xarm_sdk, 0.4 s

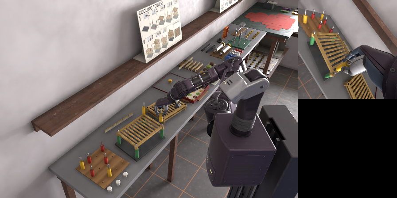R 264 -443 189, 0 0 -100, 96 -29 0, 11, tips 13 28 105, 20 51 105, 5 52 105, -9 36 47, -18 35 43. Base. Camera 361 587 1090, -2 -79 -61, -100 3 1
arm.set_servo_cartesian([263.9, -442.8, 188.7, 179.8, 0.0, 73.4])
arm.set_gripper_position(114)
arm.move_thumb(12.9, 27.9, 104.5)
arm.move_index(20.2, 51.1, 105.3)
arm.move_middle(4.8, 51.5, 105.5)
arm.move_ring(-8.6, 35.8, 46.8)
arm.move_little(-18.3, 35.1, 42.6)
base.move(0.0, 0.0, 0.0)

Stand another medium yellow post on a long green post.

arm.set_servo_cartesian([253.1, -447.1, 171.4, 180.0, 0.0, 72.8])
arm.set_gripper_position(0)
arm.move_thumb(13.9, 40.6, 100.6)
arm.move_index(19.1, 45.3, 103.4)
arm.move_middle(4.6, 44.8, 102.4)
arm.move_ring(-8.9, 35.2, 47.2)
arm.move_little(-18.0, 35.1, 42.5)
